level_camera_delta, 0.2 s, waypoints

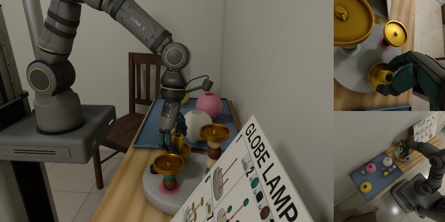R 22 315 571, 29 90 33, -59 44 -68, 40, tips 13 13 104, 18 67 105, 3 65 105. Base. Camera 410, -1 38 93, 100 3 0

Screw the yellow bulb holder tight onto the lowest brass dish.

R502500501500431500501t500499500i500499500m501501500 B500500500
